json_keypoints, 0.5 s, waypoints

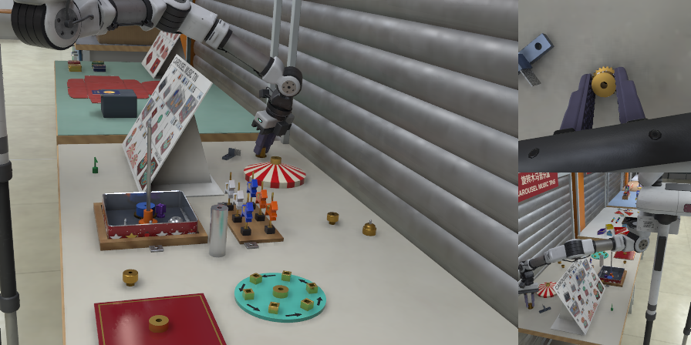R 799 263 23, -17 34 -93, 89 46 0, 22. Base. Camera 267 -1338 509, 30 90 -31, 95 -29 7
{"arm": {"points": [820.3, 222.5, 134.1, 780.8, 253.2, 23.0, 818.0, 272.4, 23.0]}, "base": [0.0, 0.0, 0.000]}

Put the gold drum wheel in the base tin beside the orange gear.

{"arm": {"points": [819.1, 218.8, 152.8, 789.2, 254.4, 41.7, 807.3, 263.7, 41.7]}}
